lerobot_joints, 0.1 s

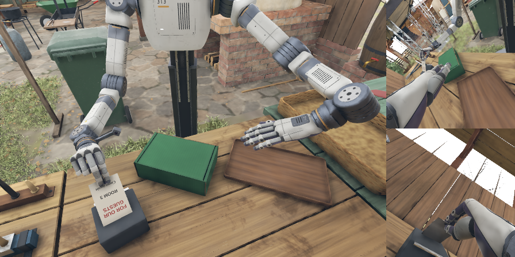R joints 24 10 -5 66 -57 35 71, 720 -155 145, 76 49 -42, 35 23 91, 0, tips 15 40 124, 24 50 126, 6 51 125, -9 40 59, -21 40 54. L joints 59 37 -36 47 92 -102 -95, 602 334 156, -2 -11 -99, 15 98 -11, 29, tips 56 -104 74, 27 -143 97, 4 -153 102, -18 -145 97, -40 -123 86. Torso joints 752. Base. Camera 1032 104 605, -75 -4 -66, -3 100 -2
{"right_j1.pos": 23.7, "right_j2.pos": 10.5, "right_j3.pos": -4.8, "right_j4.pos": 66.4, "right_j5.pos": -56.7, "right_j6.pos": 34.9, "right_j7.pos": 71.4, "right_grip.pos": 0, "right_thumb_x.pos": 14.9, "right_thumb_y.pos": 39.6, "right_thumb_z.pos": 124.1, "right_index_x.pos": 23.9, "right_index_y.pos": 50.3, "right_index_z.pos": 125.7, "right_middle_x.pos": 5.9, "right_middle_y.pos": 51.1, "right_middle_z.pos": 125.0, "right_ring_x.pos": -9.5, "right_ring_y.pos": 39.9, "right_ring_z.pos": 59.2, "right_little_x.pos": -21.0, "right_little_y.pos": 40.3, "right_little_z.pos": 53.9, "left_j1.pos": 59.1, "left_j2.pos": 36.7, "left_j3.pos": -36.1, "left_j4.pos": 46.8, "left_j5.pos": 92.4, "left_j6.pos": -102.4, "left_j7.pos": -95.2, "left_grip.pos": 31, "left_thumb_x.pos": 55.8, "left_thumb_y.pos": -103.8, "left_thumb_z.pos": 74.4, "left_index_x.pos": 27.2, "left_index_y.pos": -142.9, "left_index_z.pos": 96.8, "left_middle_x.pos": 4.3, "left_middle_y.pos": -153.4, "left_middle_z.pos": 101.9, "left_ring_x.pos": -17.9, "left_ring_y.pos": -144.9, "left_ring_z.pos": 97.4, "left_little_x.pos": -40.0, "left_little_y.pos": -122.6, "left_little_z.pos": 85.7, "t1.pos": 752.4, "forward.pos": 0.0, "left.pos": 0.0, "turn_left.pos": 0.0}

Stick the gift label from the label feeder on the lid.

{"right_j1.pos": 24.2, "right_j2.pos": 12.2, "right_j3.pos": -7.2, "right_j4.pos": 69.9, "right_j5.pos": -57.8, "right_j6.pos": 31.7, "right_j7.pos": 75.8, "right_grip.pos": 0, "right_thumb_x.pos": 16.2, "right_thumb_y.pos": 50.8, "right_thumb_z.pos": 120.1, "right_index_x.pos": 22.1, "right_index_y.pos": 45.0, "right_index_z.pos": 123.3, "right_middle_x.pos": 5.5, "right_middle_y.pos": 46.8, "right_middle_z.pos": 122.9, "right_ring_x.pos": -9.5, "right_ring_y.pos": 40.5, "right_ring_z.pos": 57.4, "right_little_x.pos": -20.9, "right_little_y.pos": 40.2, "right_little_z.pos": 52.8, "left_j1.pos": 59.1, "left_j2.pos": 36.7, "left_j3.pos": -36.1, "left_j4.pos": 46.8, "left_j5.pos": 92.3, "left_j6.pos": -102.4, "left_j7.pos": -95.2, "left_grip.pos": 30, "left_thumb_x.pos": 55.3, "left_thumb_y.pos": -103.8, "left_thumb_z.pos": 75.0, "left_index_x.pos": 27.2, "left_index_y.pos": -142.0, "left_index_z.pos": 96.9, "left_middle_x.pos": 4.5, "left_middle_y.pos": -152.9, "left_middle_z.pos": 102.4, "left_ring_x.pos": -17.9, "left_ring_y.pos": -145.1, "left_ring_z.pos": 97.3, "left_little_x.pos": -40.2, "left_little_y.pos": -122.4, "left_little_z.pos": 85.9, "t1.pos": 752.3, "forward.pos": 0.0, "left.pos": -0.1, "turn_left.pos": 0.0}
